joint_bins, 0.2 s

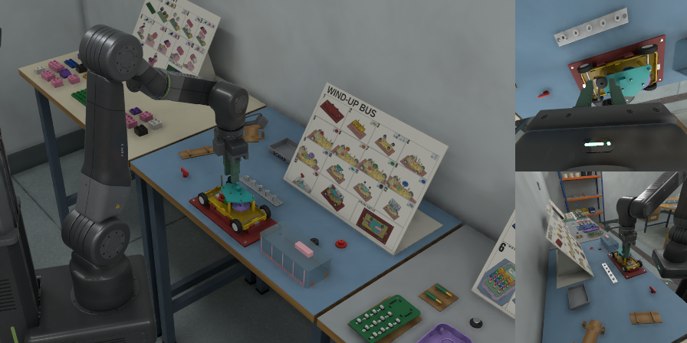R joints -37 21 97 0 62 -157, 420 193 900, 0 0 -100, 25 -97 0, 29. Torso joints 337. Base. Camera 129 -1336 1980, 19 80 -57, 97 -23 0

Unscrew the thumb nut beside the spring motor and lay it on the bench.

129 124 124 129 135 200 67 128 128 128 128
